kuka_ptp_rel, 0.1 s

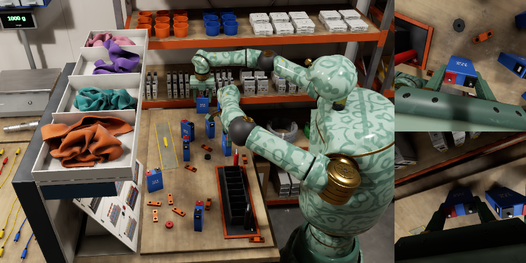R joints 109 36 -111 45 -105 101 -127, 638 -398 93, 0 0 -100, -98 -22 0, 58. L joints 112 -14 -106 65 137 -94 130, 468 -132 92, 0 0 -100, 44 -90 0, 58. Torso joints 275. Base. Camera 265 1084 1077, 21 -77 -61, -97 -25 -2

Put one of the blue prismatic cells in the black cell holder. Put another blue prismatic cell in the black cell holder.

R: PTP_REL {A1 0.02, A2 0.05, A3 0.00, A4 0.09, A5 -0.01, A6 -0.01, A7 0.04}
R: GRIP(47.0)
L: PTP_REL {A1 1.19, A2 0.03, A3 0.65, A4 -0.21, A5 1.40, A6 -1.20, A7 0.25}
L: GRIP(47.0)
